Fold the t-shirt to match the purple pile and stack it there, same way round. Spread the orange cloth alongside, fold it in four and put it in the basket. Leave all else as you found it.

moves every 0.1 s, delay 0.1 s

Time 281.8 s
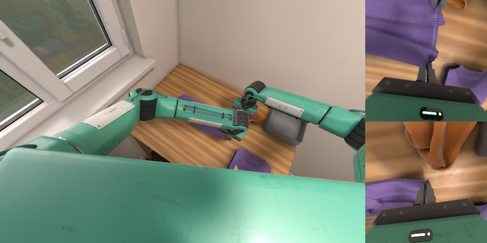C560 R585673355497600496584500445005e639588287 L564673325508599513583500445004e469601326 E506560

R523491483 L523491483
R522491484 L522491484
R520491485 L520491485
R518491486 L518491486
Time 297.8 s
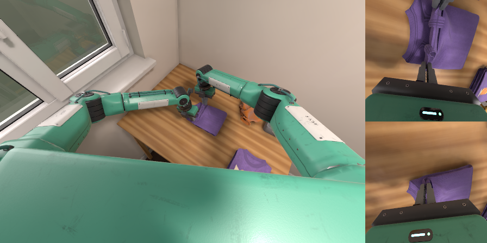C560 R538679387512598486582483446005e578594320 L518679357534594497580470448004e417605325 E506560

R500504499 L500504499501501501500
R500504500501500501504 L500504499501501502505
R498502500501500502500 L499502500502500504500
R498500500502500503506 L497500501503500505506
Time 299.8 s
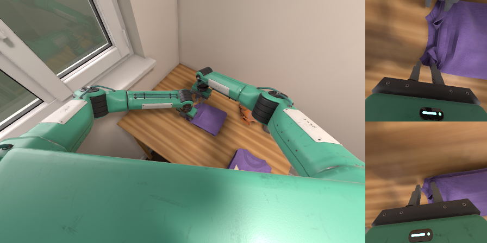C560 R528683393494600497584503445028e576597319 L509683364508599514583501445028e421601328 E506560

R493499504502500502500 L493500504501500502500
R493500503502500502500 L493500504502500503500
R493500503502500502500 L494500503502500503500
R494498503501500502500 L494499503502500503500
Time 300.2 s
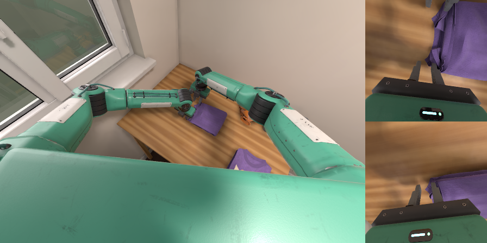C560 R525684395492600499584507445028e574597319 L506683365504599516583506445028e420599329 E506560

R496490502501500502500 L496492502
R498483500501500502503 L498484500501500502503
R500479499501500502500 L500479499501500502500
R500479498501500502500 L500479499501500502500
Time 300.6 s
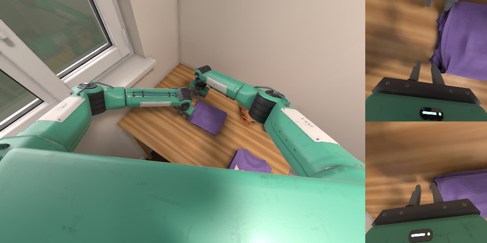C560 R524679396489599501583510446031e577595319 L504679366501598518583509445031e420597330 E506560

R500479499501500502500 L499479500501500502500
R499479499501500501503 L499479500501500501503
R499479499501500501500 L500479500501500501500
R500481499501500502500 L499482499501500502500e501489505
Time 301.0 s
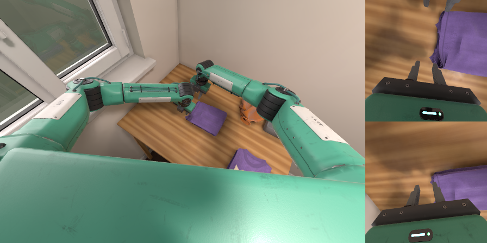C560 R523670396487599502583512446034e583592320 L504670367499598519583512445034e418593332 E506560

R500488499 L500488499
hold
hold
hold
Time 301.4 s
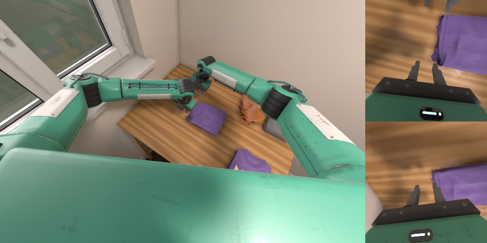C560 R523667396485599503583514446034e584592320 L504667367497598520582514445034e418591333 E506560

R511498493501500499500 L500499498500503500500
R523497487501500498500 L501498497499506501497
R531497483502501498500 L502498497498508501500
R533498481502500498500 L502498497498508501500
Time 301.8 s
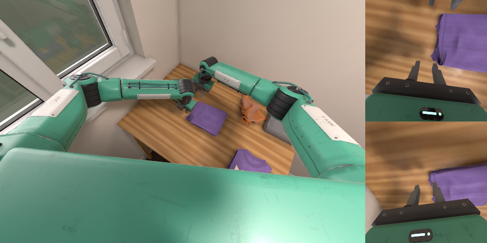C560 R530666393487599504583513446034e595591317 L504667366498598519579513440031e419590333 E506560

R535498480501500498500 L501498498499508501500
R535497478501500498500 L501498497499508501500
R536497476502500497500 L500498497499508501500
R537498475502501496500 L501498497499508501500
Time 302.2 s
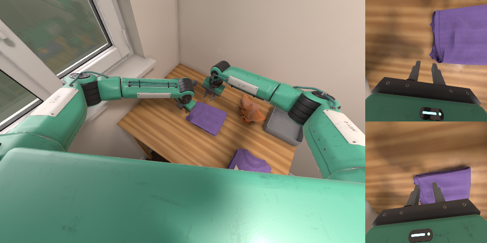C560 R545665384490599507583512446034e611590310 L505666365499599517571513431031e418589333 E506560

R536498473502501496500 L503499497499508501500
R534498472502500497497 L506501496499509500497
R532498472502500497500 L508502495499510500497
R530497471502500496500e529492479 L508502495499511500500
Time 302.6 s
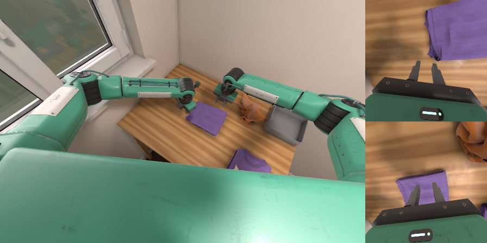C560 R560665373495599511583510446031e626589300 L506666365500599516561512422028e419589334 E506560

R527498470503500496500e527491479 L509502496499513499500
R524498469503500496500 L510502496498514499500
R519498469502501496500 L510503495498515499500
R515498470502501496500 L510504495499516499497e508498502
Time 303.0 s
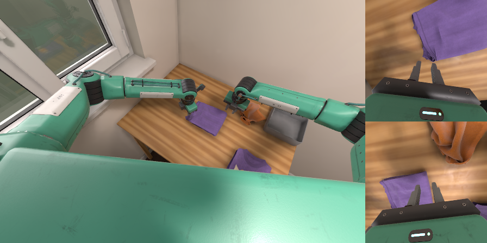C560 R571664360501599515584507446031e638585290 L511668363504599513544510411028e422589335 E506560

R511499470503500496500 L509505495499517499500
R508499470503500496500 L509505495498517499500
R504499471502500496500 L508505495498518499500
R500499473502500496500 L508506495498518499500
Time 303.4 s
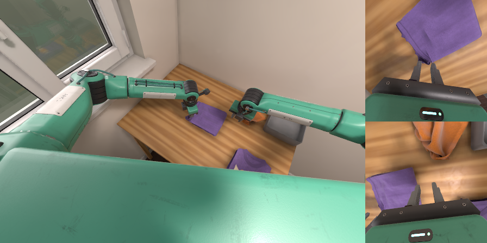C560 R576664348507598520584505446031e644584282 L515670361508599509521507402025e425589335 E506560

R497499474502500497500 L507507496498518499500
R494499476502501497497 L505508497498518499497
R492499477502501497500 L505508497499518499500
R490499478502500497500 L504508497499518499500
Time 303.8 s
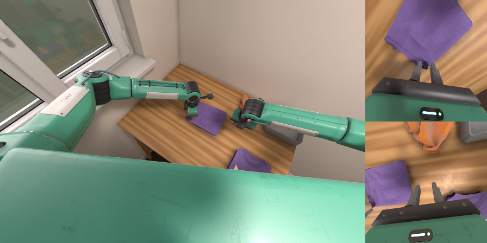C560 R575664337512597523583502445031e645586279 L518674360511599503493504400022e427590335 E506560

R489499481502500497500e497503504 L503508497498517499500
R488499483502500497500 L501508498498516499500
R488499484 L501508498499515499500e508501501
R489499486501500498500 L501507499499515500500
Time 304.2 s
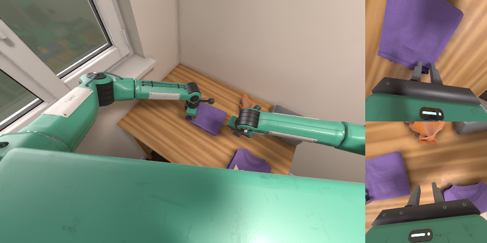C560 R570664329516595525584501445028e644588280 L520678359512599497468501405022e430591335 E506560

R493499492 L500506499499513500500
L499507498499511499500
L498506499499510499500
L498505500499509500500
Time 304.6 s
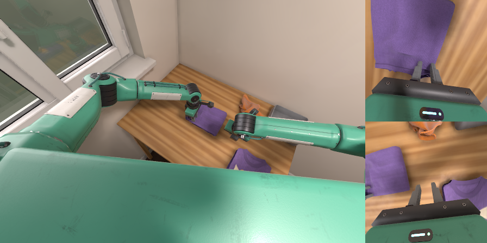C560 R568664327517595526583500445028e643589281 L520681359512599493451500413022e432592335 E506560

L496503502500505500497
L492502504
L490501505
L490501505500500500500
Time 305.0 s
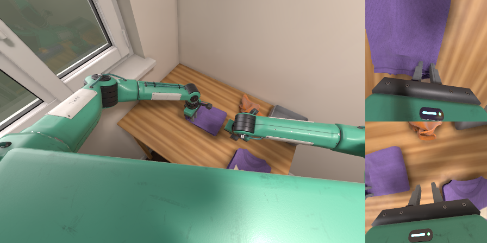C560 R568664327517595526583500445028e643589281 L518683361512599492445500416019e431593335 E506560

L490502505
L490502505
L491501504
L491501504
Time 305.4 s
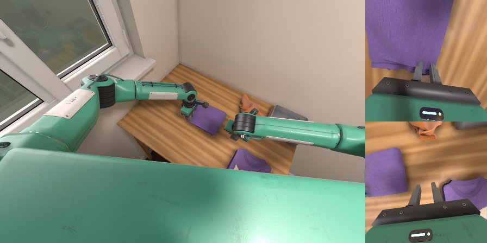C560 R568664327517595526584500445028e643589281 L514684363512599492445500416019e429593334 E506560

L490501505
L490501505
L491501505
L491501504
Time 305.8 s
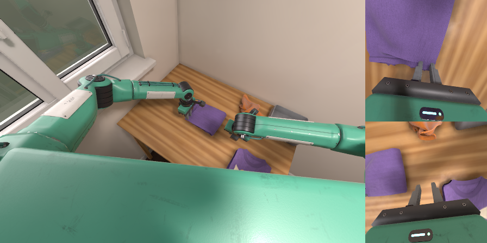C560 R568664327517595526583500445028e643589281 L511684365512599492445500416019e426593334 E506560

L491500504
L491500505
L489500506
L487500507e496497501
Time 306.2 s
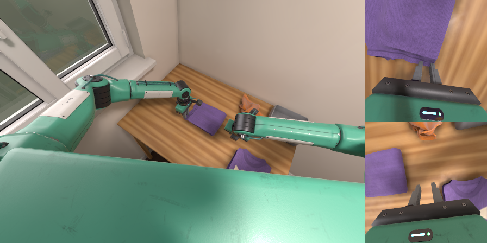C560 R568664327517595526583500445028e643589281 L507685368512599492445500416019e424593333 E506560

L487499507
L488497507
L492492505501502500500
L495486503501505501503
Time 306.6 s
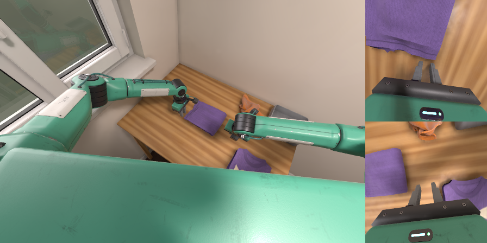C560 R568664327517595526584500445028e643589281 L502684371512599492445500416019e422591334 E506560

L498482502501507502500
L500480503502508502500
L503478503502509502500
L505478504502509502503
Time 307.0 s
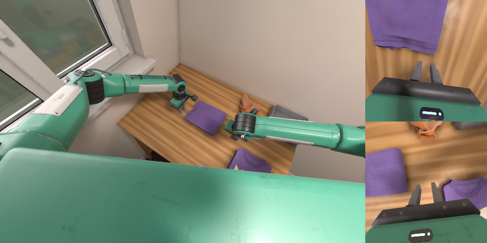C560 R568664327517595526583500445028e643589281 L502677373509599493436500423022e421586336 E506560

L509480503502510502500
L512481504503511502500
L516483504503510503500e520488507
L518486505502510502500
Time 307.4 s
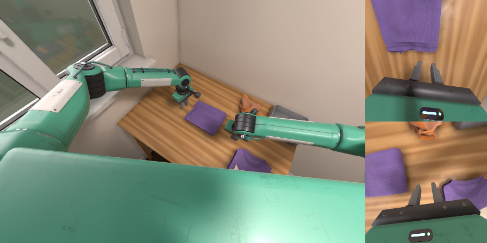C560 R568664327517595526583500445028e643589281 L506669375505600496425501434025e427581338 E506560

L519489504502509502500
L519492504502508502503
L519494503502507502500
L515496502502506501500
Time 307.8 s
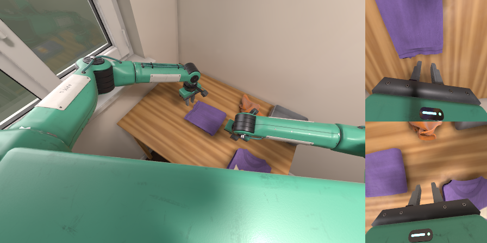C560 R568664327517595526583500445028e643589281 L515665377501600498417500444028e436579340 E506560

L508497501
hold
L499499499500500500500
hold
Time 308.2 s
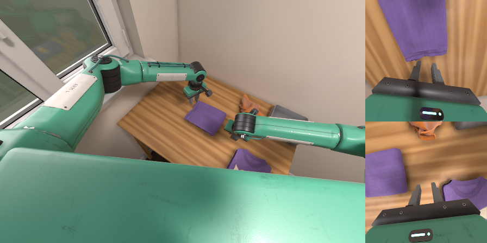C560 R568664327517595526583500445028e643589281 L518664378500600500415500447028e438579340 E506560

hold
hold
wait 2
L498499498
R498499499 L497499498
